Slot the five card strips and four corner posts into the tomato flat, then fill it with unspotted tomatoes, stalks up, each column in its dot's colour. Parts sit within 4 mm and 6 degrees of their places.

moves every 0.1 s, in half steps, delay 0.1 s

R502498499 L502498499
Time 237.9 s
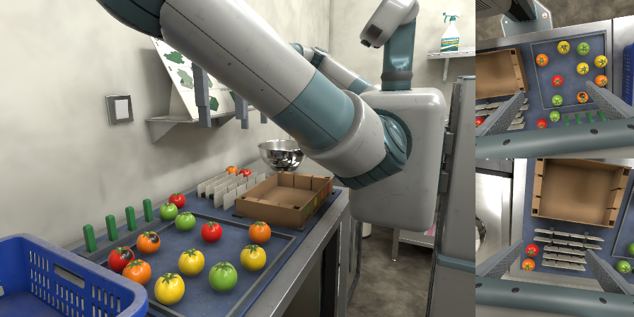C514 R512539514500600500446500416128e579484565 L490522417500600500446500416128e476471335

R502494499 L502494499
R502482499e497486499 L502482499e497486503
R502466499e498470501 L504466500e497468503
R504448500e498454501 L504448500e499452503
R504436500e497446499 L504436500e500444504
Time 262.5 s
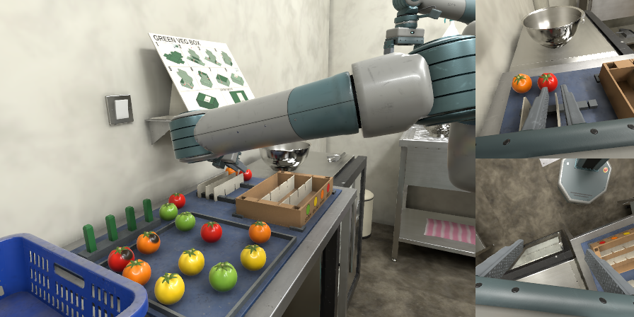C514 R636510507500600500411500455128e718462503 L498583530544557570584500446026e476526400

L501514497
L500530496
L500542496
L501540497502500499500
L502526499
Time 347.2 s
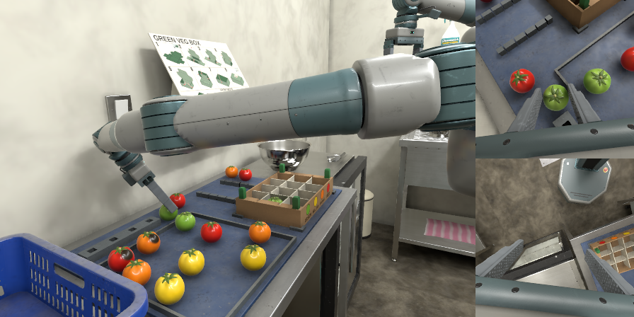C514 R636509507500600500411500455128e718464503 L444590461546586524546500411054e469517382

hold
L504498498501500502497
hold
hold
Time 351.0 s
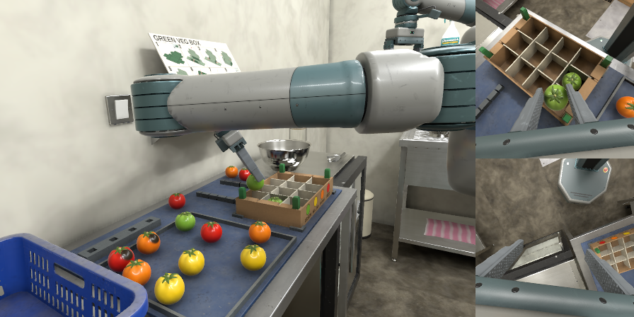C514 R636510507500600500411500455128e718464503 L511572469550586511522500402047e467508376

L502528499
L500544500
L500550500
L500548500
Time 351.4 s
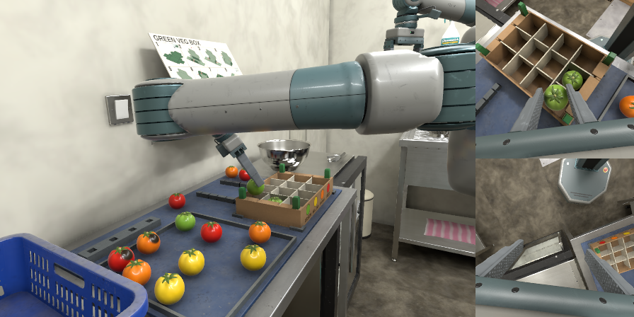C514 R636510507500600500411500455128e718464503 L511578469551585511522500402047e467511377

L501540497
L501530497
L501522497
L502512499
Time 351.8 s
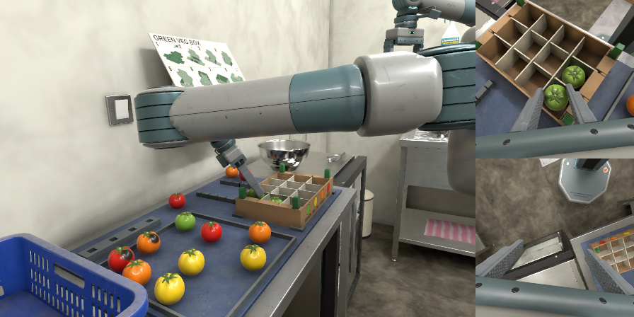C514 R636510507500600500411500455128e718464503 L511585469551586512522500402047e467514377

hold
hold
hold
L501498497500500500510
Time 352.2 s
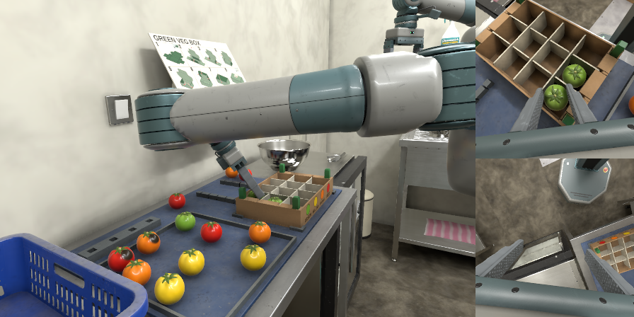C514 R636510507500600500411500455128e718464503 L511586469550586512522500402047e468514377

L501498497500500500504
L501496497500500500497
L501478497
L498456495500500500504
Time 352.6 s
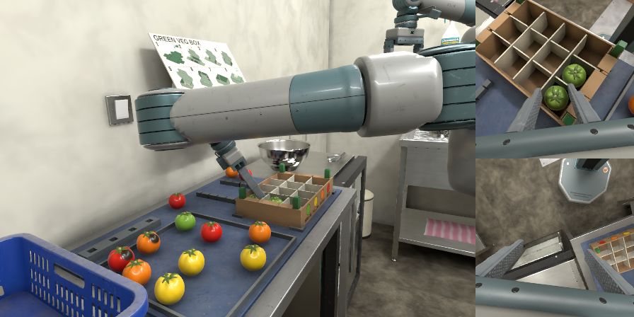C514 R636510507500600500411500455128e718464503 L511585469551585512522500402054e467514377

L480438476e495470478
L458434455
L432444432
L415458418
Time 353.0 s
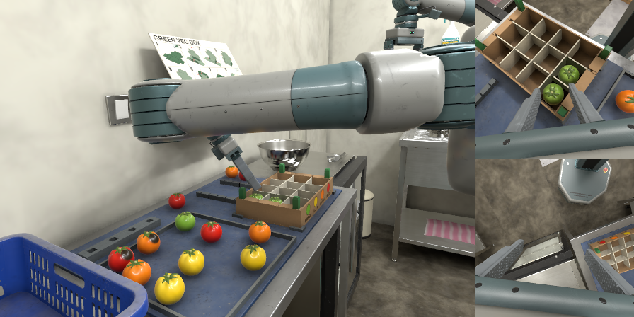C514 R636510507500600500411500455128e718463503 L505575463550586512522500402058e466509370

L403472408
L400482405
L398490406
L396498411e500496443
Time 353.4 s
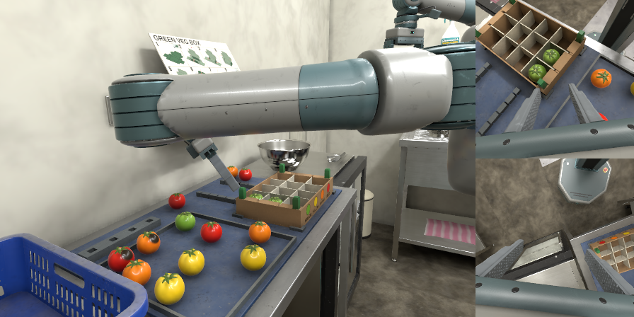C514 R635510507500600500411500455128e718463503 L488571448551585512522501402058e465508355

L394508425e501494462
L396520444
L406536477
L420548508
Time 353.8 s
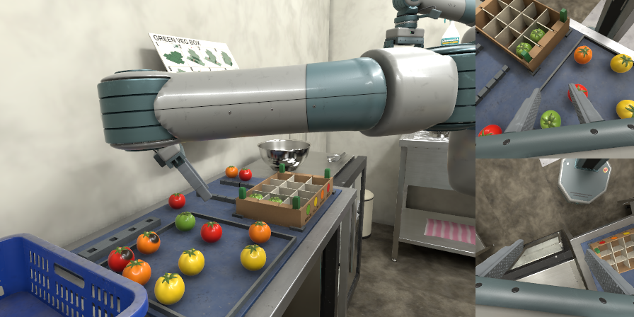C514 R636509507500600500411500455128e718464503 L470574437551585512522500402058e466508350

L437544526
L454534529
L472516521
hold
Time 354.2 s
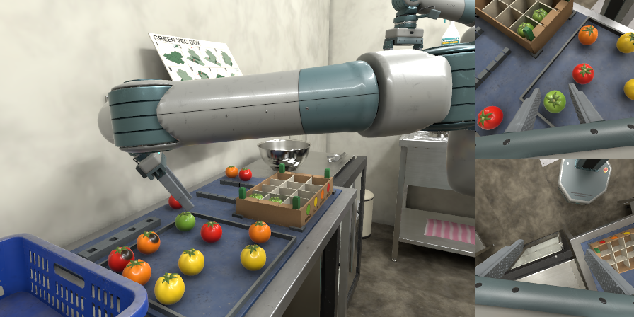C514 R635510507500600500411500455128e718464503 L460581442551585511522500402058e466511359

hold
hold
hold
L502510499
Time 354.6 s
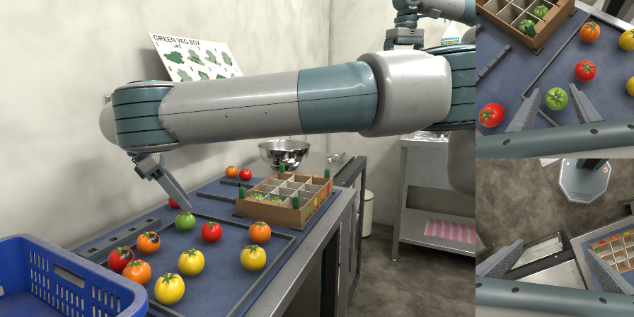C514 R636509507500600500411500455128e718464503 L460581442551585511522500402058e466511359

L502524499501500502500
L504536498
L504536498
L504532498
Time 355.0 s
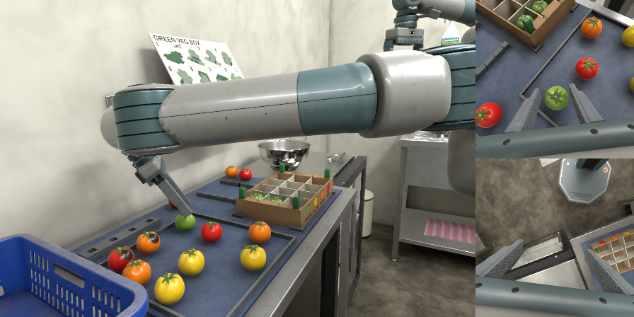C514 R635510507500600500411500455128e718464503 L460586442550586511522500402058e466513360

L502526499
hold
L502506499
hold
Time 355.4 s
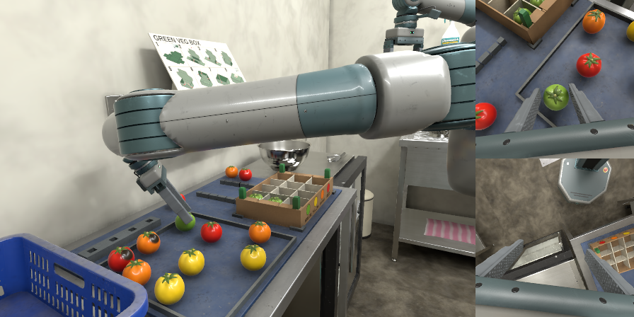C514 R635510507500600500411500455128e718464503 L460590442550586512522501402058e466514360

L504498498498500501497
L504496498498500501496
hold
L502496499500500500497
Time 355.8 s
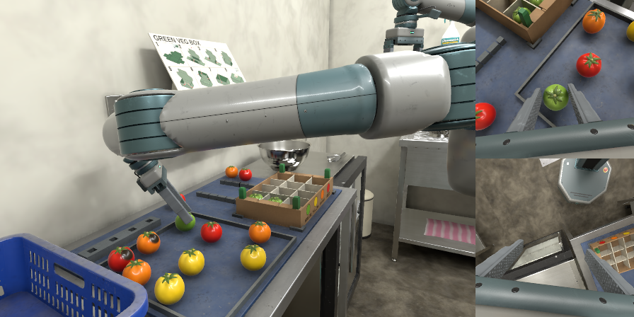C514 R635509507500600500411500455128e718464503 L460590442550586511522500402054e466514361

L502498499
L502498499500500500497
hold
hold
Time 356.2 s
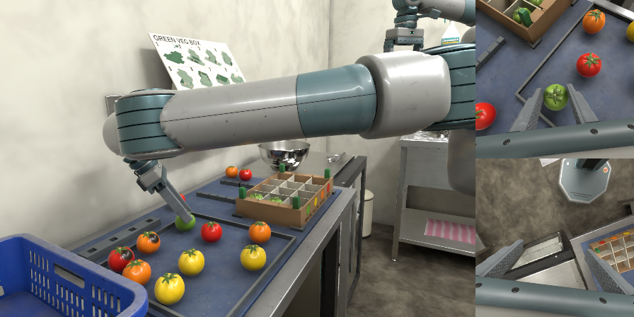C514 R635509507500600500411500455128e718464503 L460590442550586511522500402049e466514361

hold
L502498499501500502497
L502498499501500502496
L502498499501500502508
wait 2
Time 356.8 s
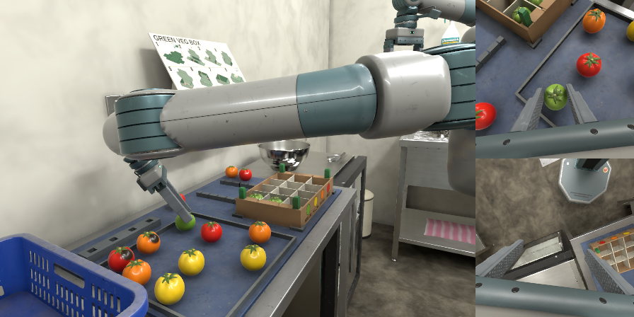C514 R636510507500600500411500455128e718464503 L460590442550586511521500402048e466514361

hold
L504498498
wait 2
L504480498
L508460499500504500500
L528444498500514500500
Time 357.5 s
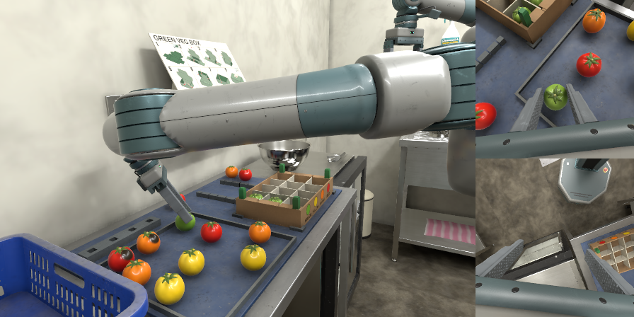C514 R635510507500600500411500455128e718464503 L460589442550586511522500402048e466514360

L556440497501526502500
L590446495500544504500
L616454494499556507500e499476522
L632462495499566507500
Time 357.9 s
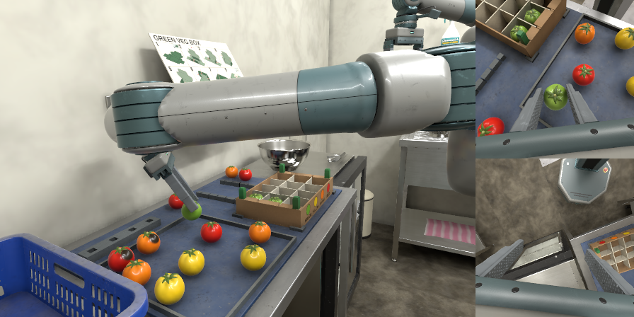C514 R635509507500600500411500455128e718464503 L469580441549587503505501400048e465510360

L636468496501570506500
L638472499502574504500
L637474502501576502500
L637478506497578499500
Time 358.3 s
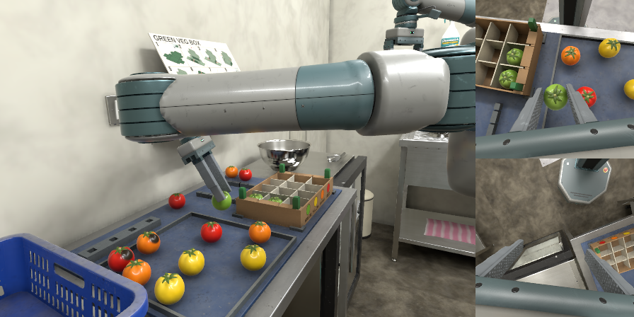C514 R636510507500600500411500455128e718464503 L492575441542589484464500407048e466508368

L634480510497578497500e519492614
L632486515496580495500e528492630
L631490518496582495500
L628496521496582495500
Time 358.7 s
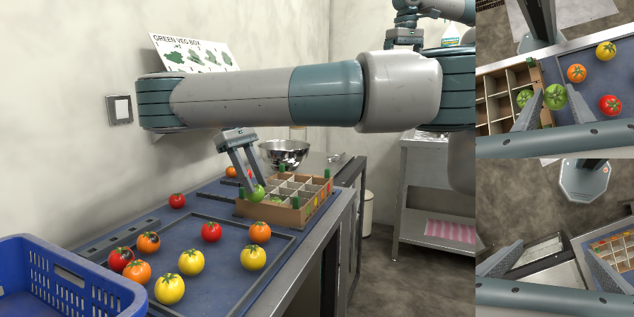C514 R636510507500600500411500455128e718464503 L514572443531588465426499433048e470507388

L621500520494578496500
L600504518494564496500e557494626
L574504513495548498500e550478596
L540502506497526499500e533474558
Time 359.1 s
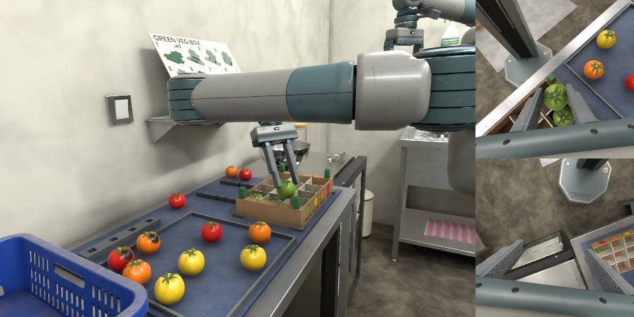C514 R636510508500600500411500455128e718463503 L534573447514586451404499471048e479506410

L518500501e514488527
hold
hold
hold
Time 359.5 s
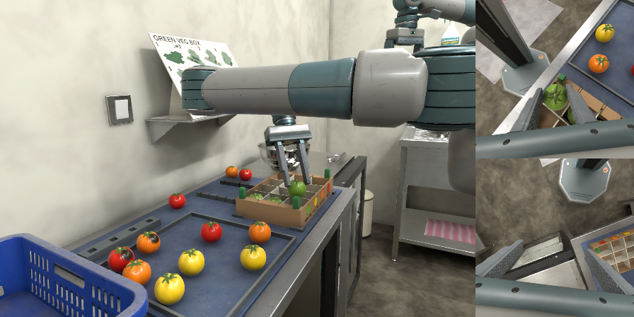C514 R636509507500600500411500455128e718463503 L537573448510586450402499479048e481504413

L497518499
L498536501
L497552499499500498500
L499554498
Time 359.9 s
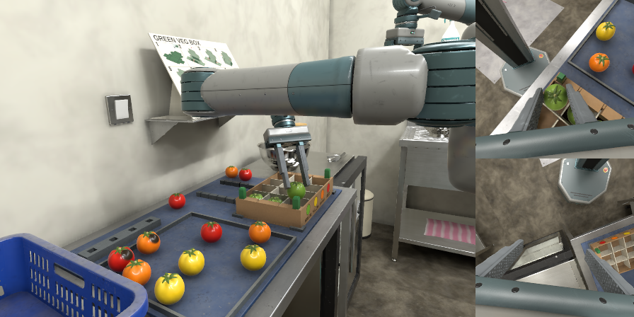C514 R636510507500600500411500455128e718463503 L537577448511586450402500478048e481507413

L499546498502500499500
L501534497
L499518498
hold
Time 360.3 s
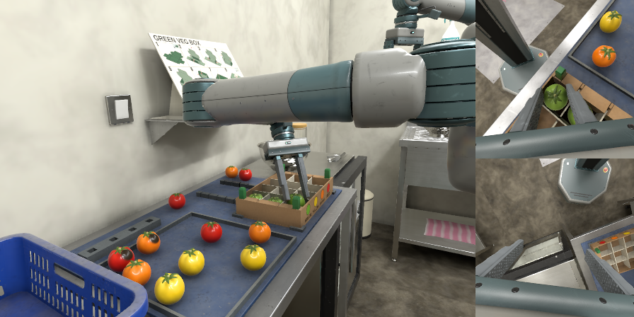C514 R636510507500600500411500455128e718463503 L537584448511586450402500478048e481511413

hold
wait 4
L498498496
hold
hold
